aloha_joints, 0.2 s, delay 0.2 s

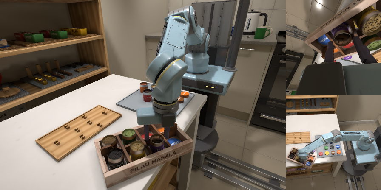R joints -5 65 17 49 -40 80 -44, 743 132 76, 0 0 -100, 64 -77 0, 47. Torso joints 460. Base. Camera 1078 299 400, -72 -52 -46, -56 82 -3
[-0.080, 1.140, 0.305, 0.853, -0.696, 1.397, -0.760, 0.65, 0.460, 0.000, 0.000, 0.000]

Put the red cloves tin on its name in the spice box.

[0.026, 0.928, 0.330, 1.240, -0.639, 1.203, -0.678, 0.65, 0.460, 0.000, 0.000, 0.000]
